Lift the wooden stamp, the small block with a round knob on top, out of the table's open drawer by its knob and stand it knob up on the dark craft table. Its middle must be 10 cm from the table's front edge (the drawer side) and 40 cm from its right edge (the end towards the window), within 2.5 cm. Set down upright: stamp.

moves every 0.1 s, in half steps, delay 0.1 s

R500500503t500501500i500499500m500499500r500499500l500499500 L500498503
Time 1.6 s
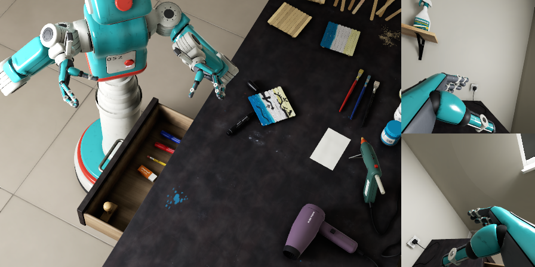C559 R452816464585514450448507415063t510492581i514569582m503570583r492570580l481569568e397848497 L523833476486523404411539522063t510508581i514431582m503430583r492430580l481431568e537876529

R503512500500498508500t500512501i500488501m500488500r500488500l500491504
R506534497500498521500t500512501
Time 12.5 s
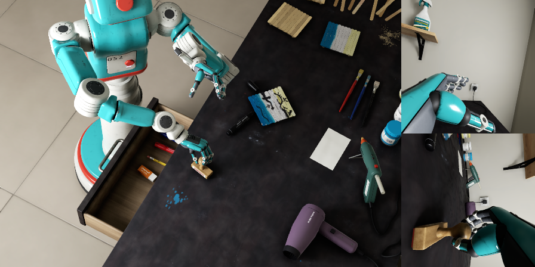C559 R526900466527583451595469499021t510514583i514546584m502544584r492536580l481537572e448862491 L523833476486523404411539522063t510508581i514431582m503430583r492430580l481431568e537876528

R496496504t500491499i500512499m500511499r500516500l500515500
R496496504t500482499i500519498m500517499r500522501l499522499
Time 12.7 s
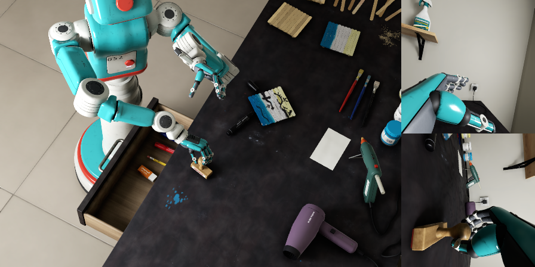C559 R526900466527583451595469499024t510512583i514547584m502546584r492537580l481539572e448861491 L523833476486523404411539522063t510508581i514431582m503430583r492430580l481431568e537876528

R496496504t500487499i500515499m501516499r500519501l499519499
R495494506i500508499r500513500l500513498
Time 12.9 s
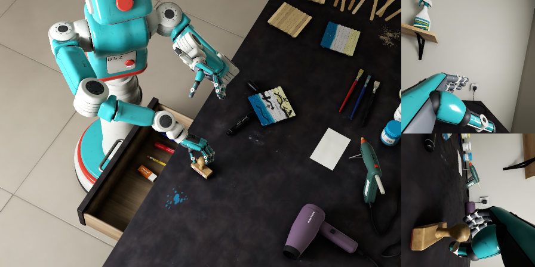C559 R526900466527583451595469499040t510505582i514556583m502554583r492549580l481551572e448861491 L523833476486523404411539522063t510508581i514431582m503430583r492430580l481431568e537876528

R493488507m500504500r500508499l501506498
R491480510m500501500
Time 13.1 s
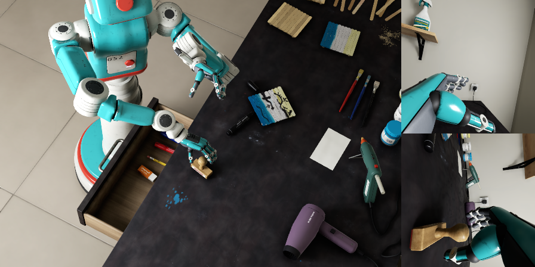C559 R526900467527583451595469499055t510498582i514564583m502562583r492558581l480560572e448861491 L523833476486523404411539522063t510508581i514431582m503430583r492430580l481431568e537876528

R489470515
R488460519
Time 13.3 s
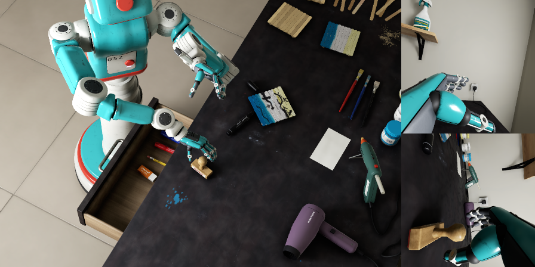C559 R525898467527583451595469499057t510497582i514564582m502564583r492563580l481563571e447859491 L523833476486523404411539522063t510508581i514431582m503430583r492430580l481431568e537876528

R485446522
R484436523
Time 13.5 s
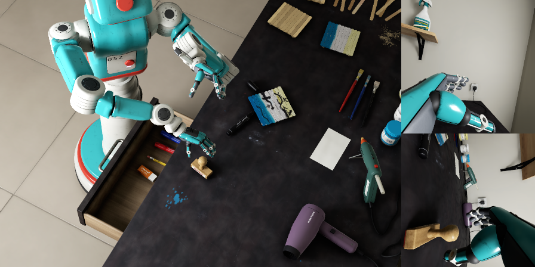C559 R525895469527583450595469499057t510497582i514564582m503564583r492564580l482563571e446856491 L523833476486523404411539522063t510508581i514431582m503430583r492430580l481431568e537876528

R484432523
R487434523
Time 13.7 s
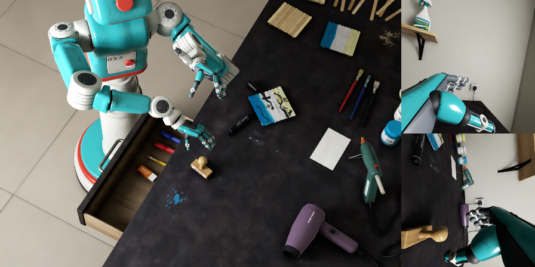C559 R523887471527583450595469499057t510497582i514564582m503564583r492564580l482563571e444851491 L523833476486523404411539522063t510508581i514431582m503430583r492430580l481431568e537876528

R488442519
R489452515
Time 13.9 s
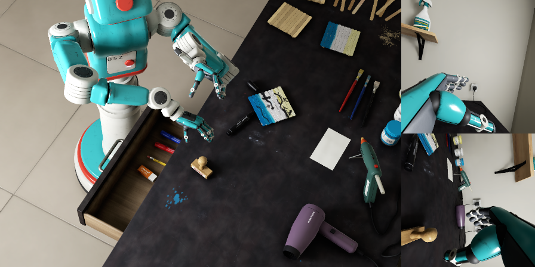C559 R522880473527583450595469499057t510497582i514564582m503564583r492564580l482563571e443846492 L523833476486523404411539522063t510508581i514431582m503430583r492430580l481431568e537876529

R492472509
R496490504
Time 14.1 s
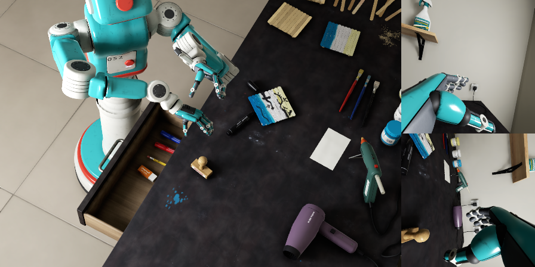C559 R521875475527583450595469499057t510497582i514564582m503564583r492564580l482563571e442843493 L523833476486523404411539522063t510508581i514431582m503430583r492430580l481431568e537876529

hold
hold
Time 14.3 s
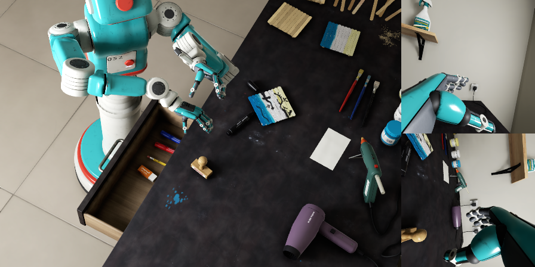C559 R521874475527583451595469499057t510497582i514564582m503564583r492564580l482563571e441842493 L523833476486523404411539522063t510508581i514431582m503430583r492430580l481431568e537876529

hold
hold
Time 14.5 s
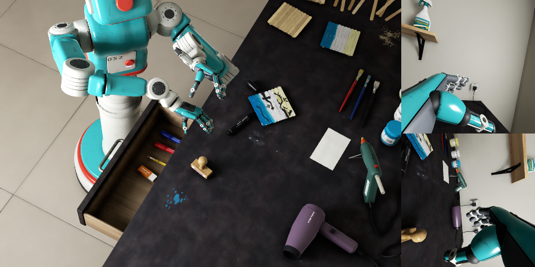C559 R521874475527583451595469499057t510497582i514564582m503564583r492564580l482563571e441842493 L523833476486523404411539522063t510508581i514431582m503430583r492430580l481431568e537876529

hold
hold
